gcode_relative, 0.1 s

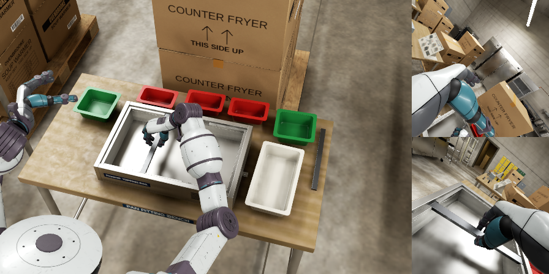R 870 -27 96, 4 12 -99, 9 99 12, 18, tips 23 45 155, 31 83 155, 4 83 155. L 620 160 651, 75 -63 -20, -63 -77 8, 119, tips 21 13 152, 30 -130 154, 6 -130 154. Base. Camera -302 -448 1678, 61 11 -78, 16 -99 -2

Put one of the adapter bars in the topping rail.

T1 G91 G1 X0.0 Y0.0 Z0.0 A0.0 B0.0 C0.0 S18.0
T1 M100 (thumb) 0.0 -1.7 0.2
T1 M100 (index) 0.0 1.4 -0.3
T1 M100 (middle) 0.0 1.1 0.0
